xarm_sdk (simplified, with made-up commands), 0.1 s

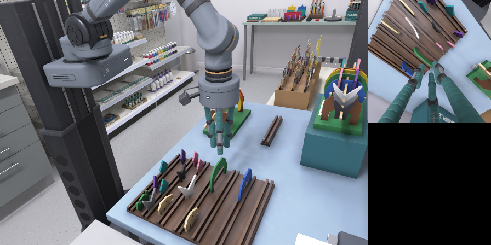R 578 -182 926, -1 0 -100, -95 32 1, 28. Base. Camera 696 -759 1342, -31 81 -49, 95 30 -9
arm.set_servo_cartesian([578.5, -182.4, 926.2, 179.5, 0.0, -108.9])
arm.set_gripper_position(185)
base.move(0.0, 0.0, 0.0)

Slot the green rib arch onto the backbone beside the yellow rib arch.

arm.set_servo_cartesian([580.4, -200.6, 922.2, 180.0, 0.2, -104.9])
base.move(0.0, -0.1, 0.0)
